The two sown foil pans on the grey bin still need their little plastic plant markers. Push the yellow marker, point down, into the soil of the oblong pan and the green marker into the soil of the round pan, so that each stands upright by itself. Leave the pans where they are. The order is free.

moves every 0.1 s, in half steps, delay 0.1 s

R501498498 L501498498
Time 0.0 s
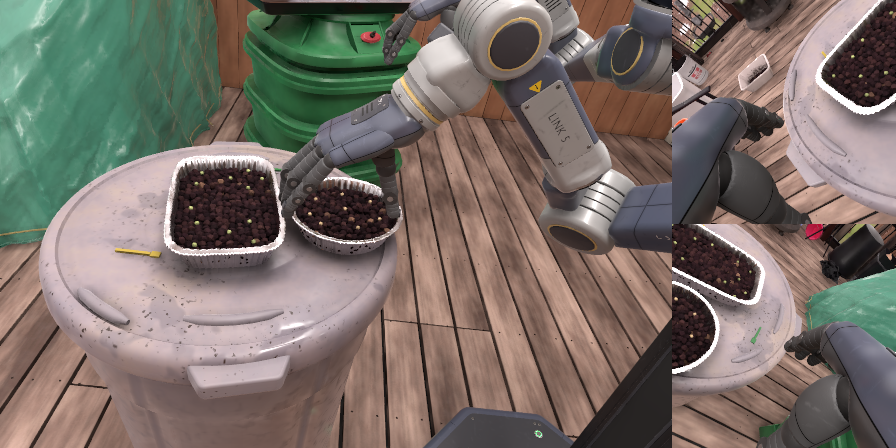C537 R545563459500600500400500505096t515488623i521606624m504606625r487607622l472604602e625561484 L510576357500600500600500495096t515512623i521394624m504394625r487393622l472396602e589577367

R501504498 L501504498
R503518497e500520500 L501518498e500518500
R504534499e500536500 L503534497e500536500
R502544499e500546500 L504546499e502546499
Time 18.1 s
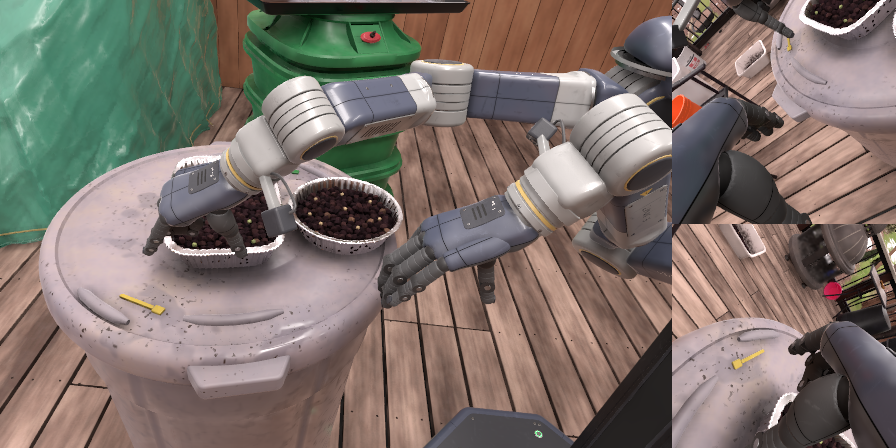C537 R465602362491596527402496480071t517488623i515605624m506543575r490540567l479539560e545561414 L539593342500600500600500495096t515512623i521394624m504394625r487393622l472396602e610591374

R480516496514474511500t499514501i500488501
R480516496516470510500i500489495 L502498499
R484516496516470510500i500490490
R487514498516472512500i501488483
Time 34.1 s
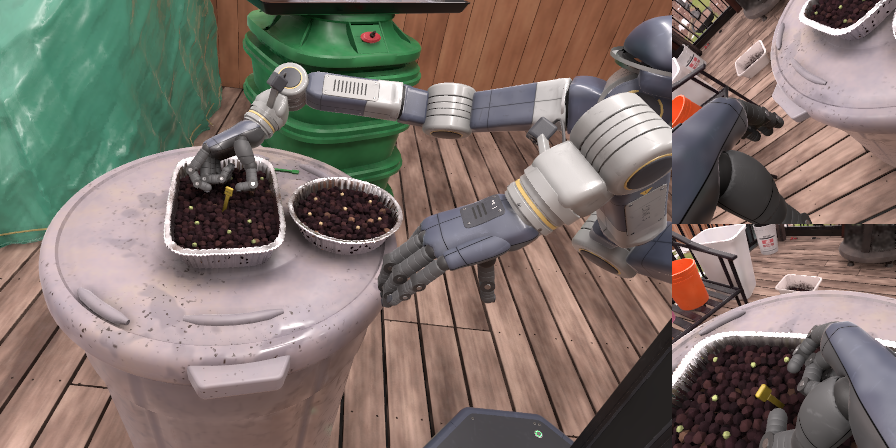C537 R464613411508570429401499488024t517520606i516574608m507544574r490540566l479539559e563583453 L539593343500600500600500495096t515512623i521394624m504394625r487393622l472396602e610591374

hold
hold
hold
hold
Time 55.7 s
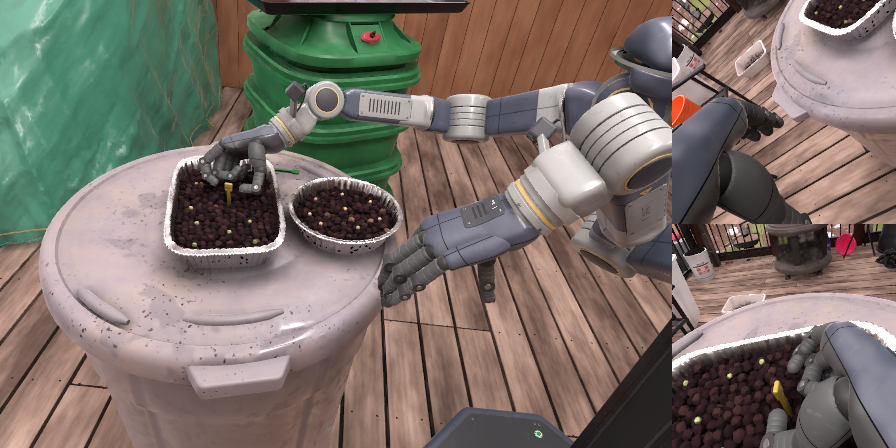C537 R465614415481569430403496523023t516520607i516573608m506544574r490540566l479539560e576590463 L539593343500600500600500495096t515512623i521394624m504394625r487393622l472396602e610591374

hold
hold
hold
hold
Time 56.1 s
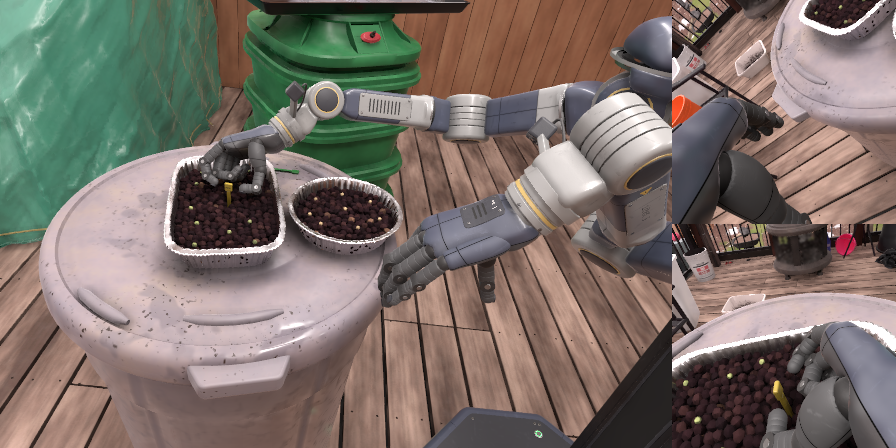C537 R465614415481569430403496523023t516520607i517573608m506544574r490540566l479539560e576590463 L539593343500600500600500495096t515512623i521394624m504394625r487393622l472396602e610591374

hold
hold
hold
hold
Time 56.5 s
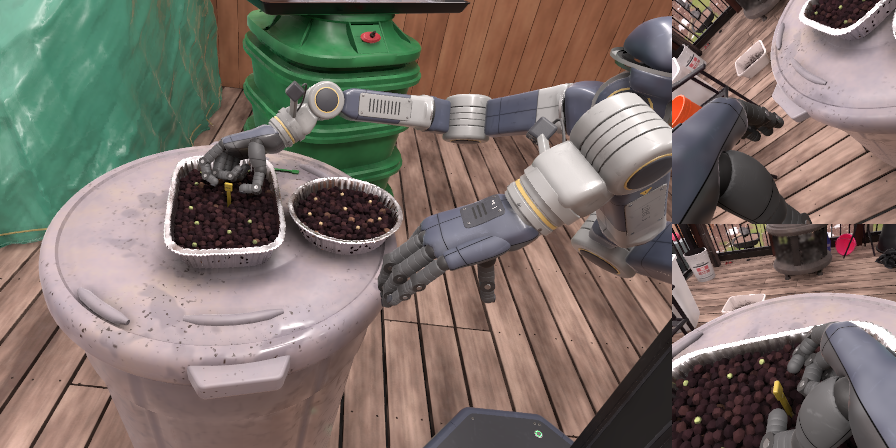C537 R465614415481569430403496523023t516520607i516573608m506544574r490540566l479539560e576590463 L539593343500600500600500495096t515512623i521394624m504394625r487393622l472396602e610591374

hold
hold
hold
hold
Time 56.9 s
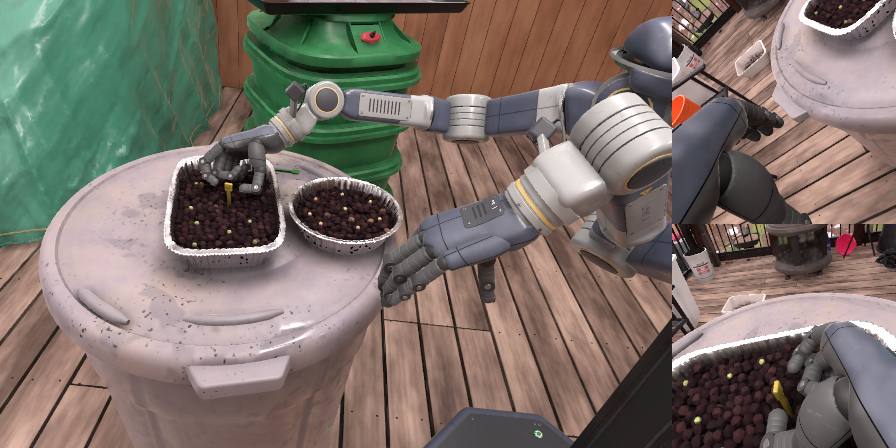C537 R465614415481569430403496523023t516520607i517573608m506544574r490540566l479539560e576590463 L539593343500600500600500495096t515512623i521394624m504394625r487393622l472396602e610591374

hold
hold
hold
hold
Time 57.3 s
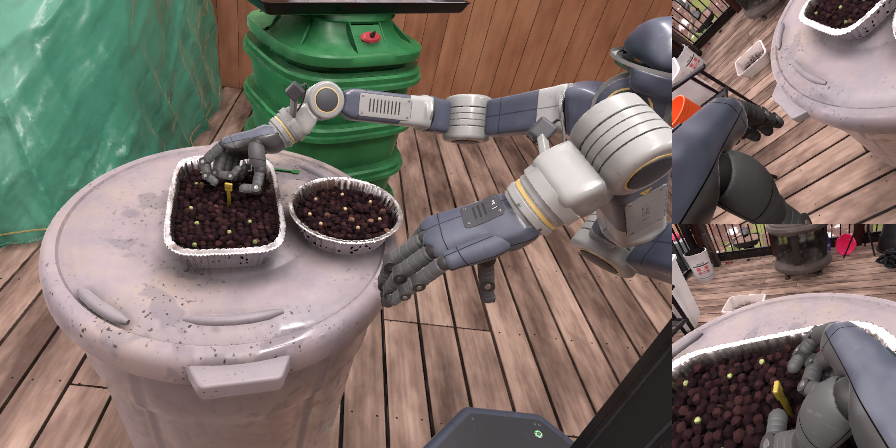C537 R465614415481569430403496523023t516520607i517573608m506544574r490540566l479539560e576590463 L539593343500600500600500495096t515512623i521394624m504394625r487393622l472396602e610591374

hold
hold
hold
hold
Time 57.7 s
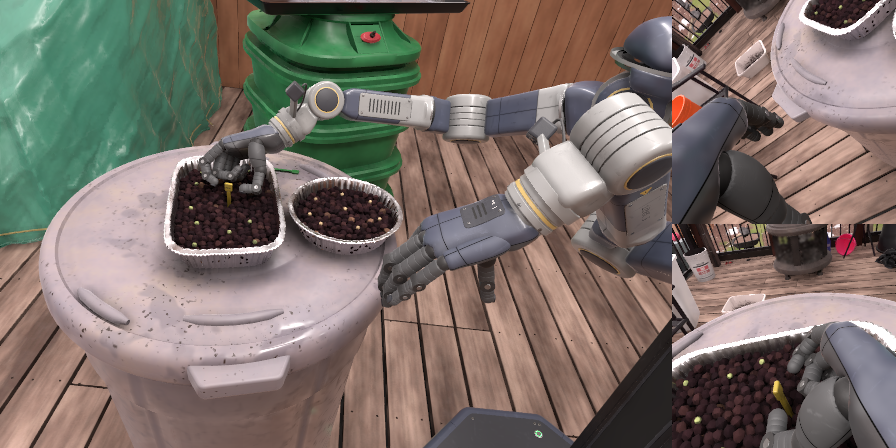C537 R465614415481569430403496523023t516520607i517573608m506544574r490540566l479539560e576590463 L539593343500600500600500495096t515512623i521394624m504394625r487393622l472396602e610591374

hold
hold
hold
hold
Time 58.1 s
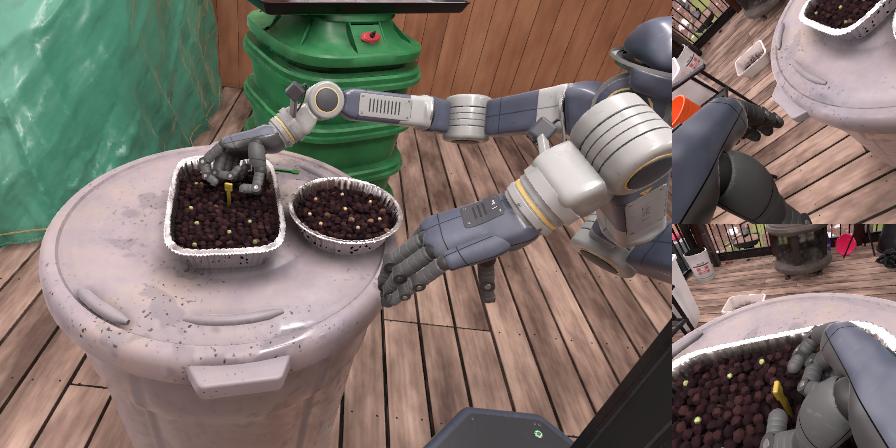C537 R465614415481569430403496523023t516520607i517573608m506544574r490540566l479539560e576590463 L539593343500600500600500495096t515512623i521394624m504394625r487393622l472396602e610591374

hold
hold
hold
hold
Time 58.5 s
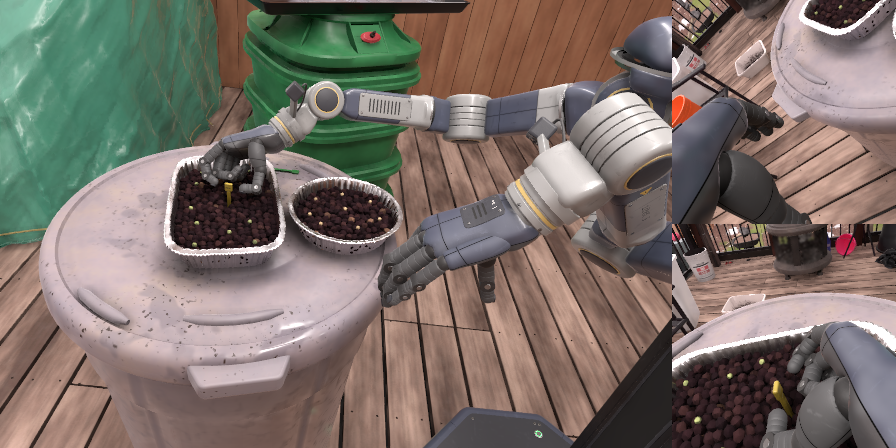C537 R465614415481569430403496523023t516520607i517573608m506544574r490540566l479539560e576590463 L539593343500600500600500495096t515512623i521394624m504394625r487393622l472396602e610591374

hold
hold
hold
hold
hold
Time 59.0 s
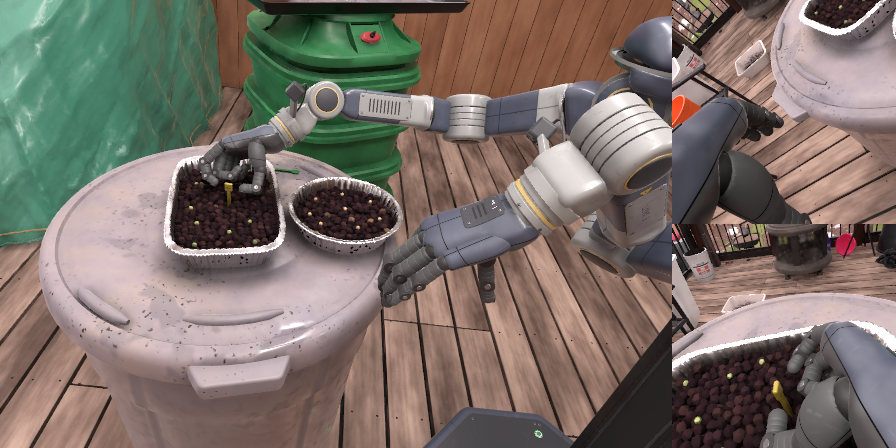C537 R465614415481569430403496523023t516520607i516573608m506544574r490540566l479539560e576590463 L539593343500600500600500495096t515512623i521394624m504394625r487393622l472396602e610591374

hold
hold
hold
hold
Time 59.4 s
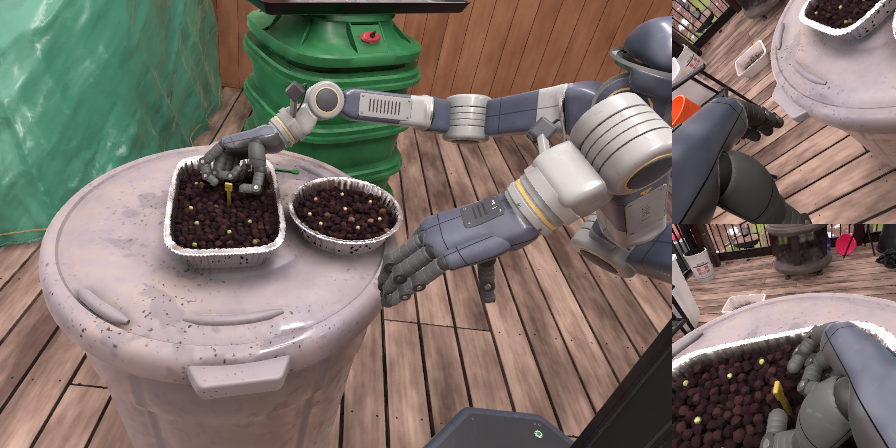C537 R465614415481569430403496523023t516520607i517573608m506544574r490540566l479539560e576590463 L539593343500600500600500495096t515512623i521394624m504394625r487393622l472396602e610591374

hold
hold
hold
hold
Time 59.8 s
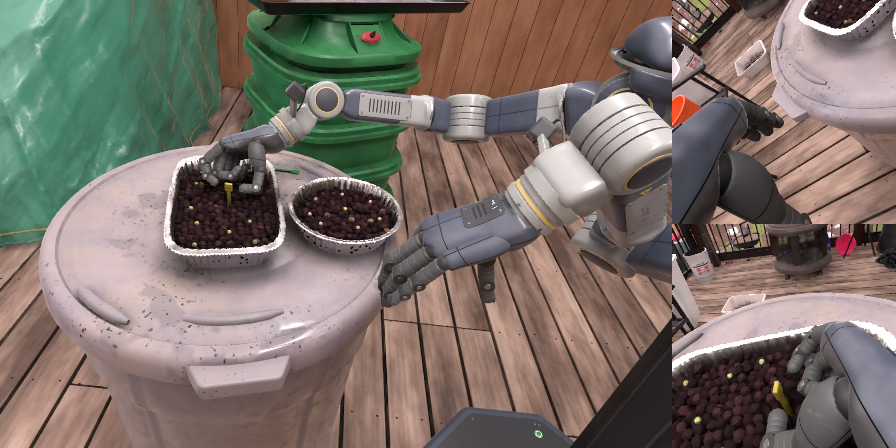C537 R465614415481569430403496523023t516520607i517573608m506544574r490540566l479539560e576590463 L539593343500600500600500495096t515512623i521394624m504394625r487393622l472396602e610591374

hold
hold
hold
hold
